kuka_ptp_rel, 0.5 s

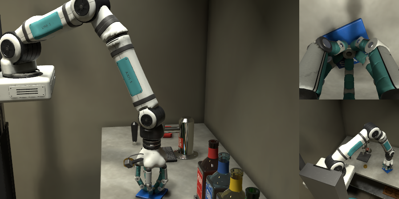R joints 38 59 94 0 27 -103, 489 -332 24, 0 0 -100, 41 91 0, 21, tips 0 -17 147, 16 -5 147, 11 15 147, -11 15 147, -18 -6 147. Torso joints 786. Camera 264 -1392 623, 19 95 -26, 98 -20 0

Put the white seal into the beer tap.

PTP_REL {A1 -0.25, A2 -2.10, A3 1.54, A4 0.30, A5 0.37, A6 0.24}
GRIP(3.7)
SET_thumb({thumb_x 0.0, thumb_y 6.6, thumb_z -3.7})
SET_index({index_x -8.2, index_y 3.1, index_z -5.0})
SET_middle({middle_x -5.4, middle_y -7.3, middle_z -4.9})
SET_ring({ring_x 5.2, ring_y -7.3, ring_z -5.4})
SET_little({little_x 8.6, little_y 2.9, little_z -5.6})
